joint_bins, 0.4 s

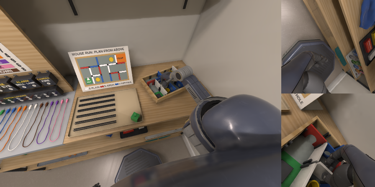R joints 87 50 -77 102 43 -68 -5, 475 -416 935, 5 -20 -98, 99 10 3, 4, tips 15 37 124, 23 56 125, 6 55 125, -9 41 64, -21 39 58. L joints 2 -24 61 66 53 -98 -2, 98 250 686, 6 -99 -14, -40 -15 90, 96, tips 15 12 123, 21 -106 124, 4 -106 125, -13 -107 122, -28 -104 102. Torso joints 612. Base. Head -25 52. Camera 99 -32 1466, 55 -26 -79, -42 -91 0

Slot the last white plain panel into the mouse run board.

129 125 126 126 126 131 126 0 128 128 128 128 128 128 128 128 128 128 128 128 128 128 128 128 128 128 128 128 128 128 255 128 128 128 128 128 128 128 128 128 128 128 128 128 128 128 128 128 128 128 128 128
